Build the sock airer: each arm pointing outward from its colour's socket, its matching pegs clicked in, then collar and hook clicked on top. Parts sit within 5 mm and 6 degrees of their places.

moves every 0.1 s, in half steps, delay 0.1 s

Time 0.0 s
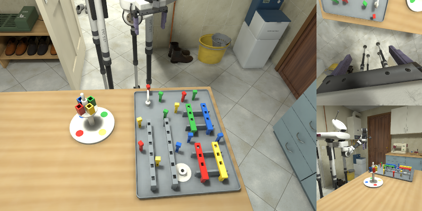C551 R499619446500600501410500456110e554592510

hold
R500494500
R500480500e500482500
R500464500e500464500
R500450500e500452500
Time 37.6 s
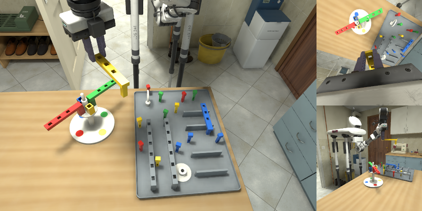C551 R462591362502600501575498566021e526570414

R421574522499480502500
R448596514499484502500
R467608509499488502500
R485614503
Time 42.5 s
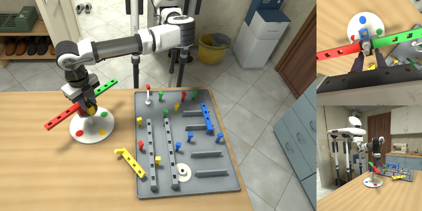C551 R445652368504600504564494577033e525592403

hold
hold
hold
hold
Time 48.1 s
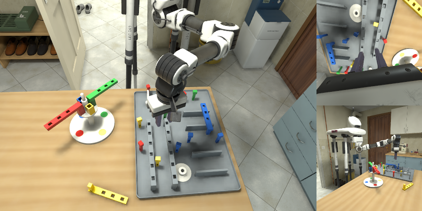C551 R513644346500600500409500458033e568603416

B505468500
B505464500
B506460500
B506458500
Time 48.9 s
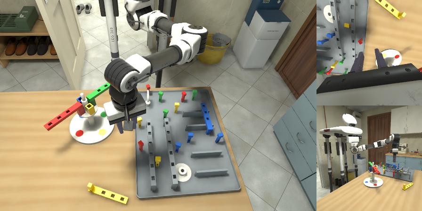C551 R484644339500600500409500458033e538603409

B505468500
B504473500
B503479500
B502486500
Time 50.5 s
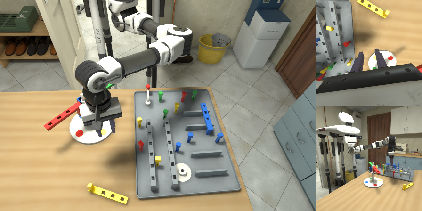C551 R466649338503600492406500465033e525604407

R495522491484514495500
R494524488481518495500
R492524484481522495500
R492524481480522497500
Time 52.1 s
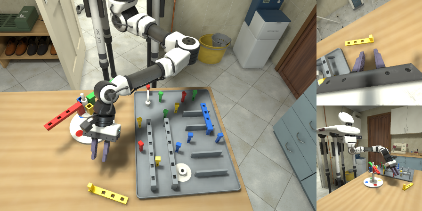C551 R459668322486579440403500522027e536620415

R487522474483516505500
R492524475490510503500
R493522479496506502500
R496514486e494518495
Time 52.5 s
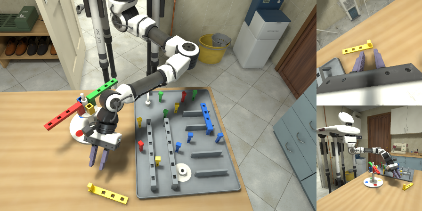C551 R457672317478572434405500532027e537626416

R497508495
hold
R500500497
hold
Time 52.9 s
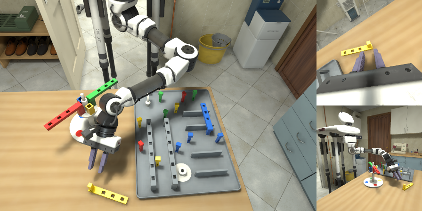C551 R456674315477572435405500533027e536628415

R500500500
hold
hold
R497506495500498500500
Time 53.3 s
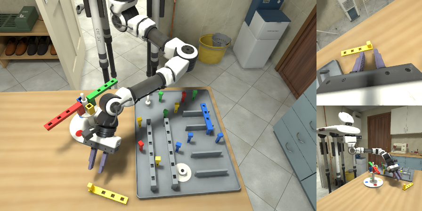C551 R456674315477572435405500532027e536628415

R494514488500496500500
R490526477
R487534469500498500500
R487540464
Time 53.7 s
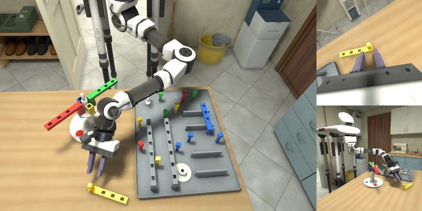C551 R455677312479572434405500531027e534630413

R489538466
R493528474
R494518482
R496508492
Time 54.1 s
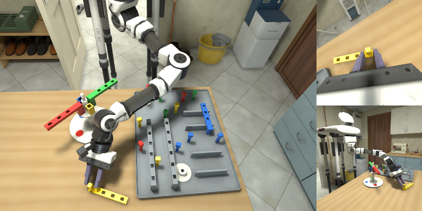C551 R453684306479572434405500531027e528633409

R500504497
hold
R500500500500498500473
hold
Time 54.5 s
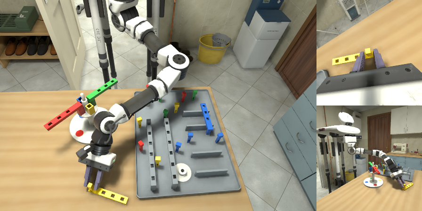C551 R453685305479572434405500530027e528634408

hold
hold
hold
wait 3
R502488501
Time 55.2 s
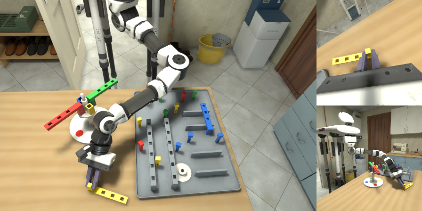C551 R452685305479572434405500530013e527634408

R502476501501498498500
R503472502507492498500
R503476502514484498500
R506480502518480497500
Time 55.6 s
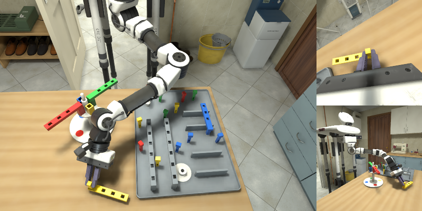C551 R453681305483574435403500526013e527631408

R507484503521478496500
R508488506521476496500
R508490506520476498500
R507492508520478498500
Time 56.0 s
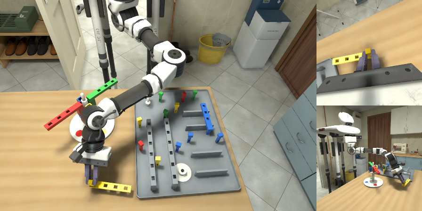C551 R455678306494583445400500510013e522625403

R508492506518478499500
R508492506518478499500
R508492506517480501500
R509494507517482501500e480496487
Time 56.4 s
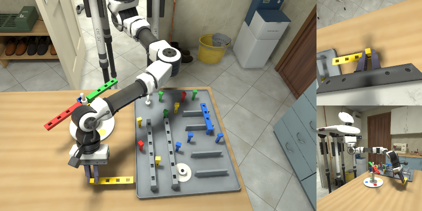C551 R456676307503590456400500494013e517622400

R509496507517482501500
R509496507516482502500
R508494509516482502500
R508496509517480504500
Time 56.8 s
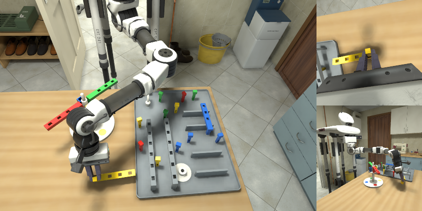C551 R458675309506594467402500481013e513621397

R509496507517480504500
R511498509516480505500
R510498510516480505500
R511498509518478507500
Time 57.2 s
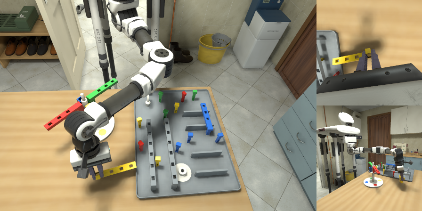C551 R460674311507598480406500467013e510620395

R510500510519478508500
R511500512520476511500
R511500512520476511500
R511500509517476511500
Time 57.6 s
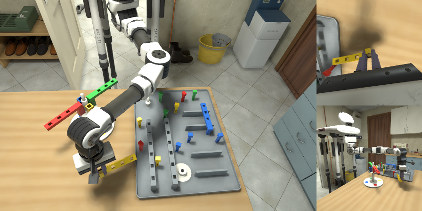C551 R462674313503600494412500452013e507620394

R508502509517478511500
R510504510517478511500
R508502509515480510500
R508502506512480510500
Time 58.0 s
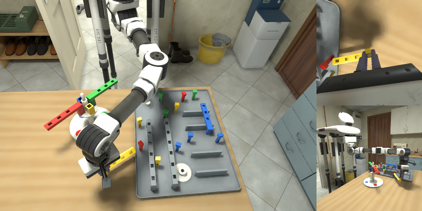C551 R464674315495600506421500438013e505621393

R506502505511480512500
R508504506513480513500
R507506508513480513500
R505506507511482512500
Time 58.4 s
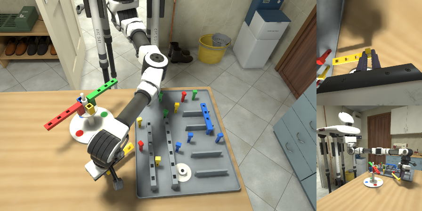C551 R466675316485598514431500427013e505623393

R503506505511482512500
R503506505512480514500
R502508504510480516500
R503508502510478516500
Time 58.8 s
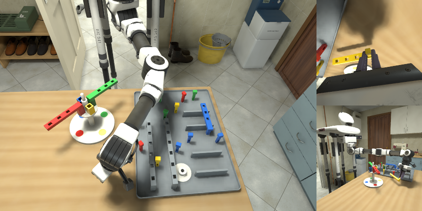C551 R466676317474595519442500419013e505626393

R503508502510478516500
R500510503509478517500
R500510503509476517500
R499510502509476520500
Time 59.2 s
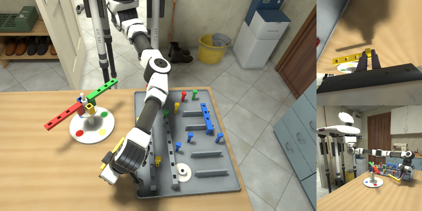C551 R466678318460589520456500410013e507630395

R499510502508476522500
R498510499507476521500
R498510499507476521500
R497512498507476521500
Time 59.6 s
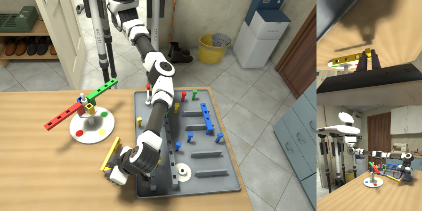C551 R466680318444581516472500404013e511635398

R498514499504476521500
R498514499502476520500
R500518497502480517500
R500522497501488511500
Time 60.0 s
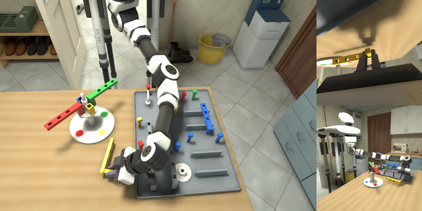C551 R466683318431572507489500401013e517643402

R498524499501494506500
R500518500
R500512500
hold
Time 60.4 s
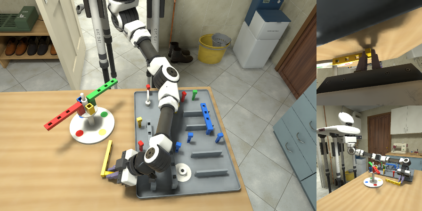C551 R466687317428569505493500400013e518647404

hold
hold
R500506500
R500510497500498500500
R500510497
